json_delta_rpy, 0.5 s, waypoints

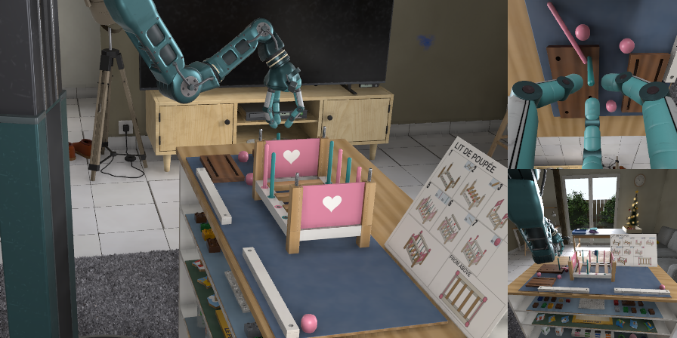R 466 263 181, -1 -1 -100, -97 22 0, 25, tips 0 -21 152, 18 10 152, -18 10 153. Base. Camera 466 -1671 795, -3 93 -36, 100 5 4

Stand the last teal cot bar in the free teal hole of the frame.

{"arm": {"position": {"x": 1.7, "y": 13.7, "z": -48.4}, "rotation": {"roll": 0.5, "pitch": -0.2, "yaw": 0.1}, "thumb": {"thumb_x": 0.0, "thumb_y": -0.1, "thumb_z": 0.0}, "index": {"index_x": 0.2, "index_y": -0.1, "index_z": 0.0}, "middle": {"middle_x": 0.6, "middle_y": 0.0, "middle_z": 0.0}}, "base": {"forward": -0.1, "left": 0.0, "turn_left": 0.0}}
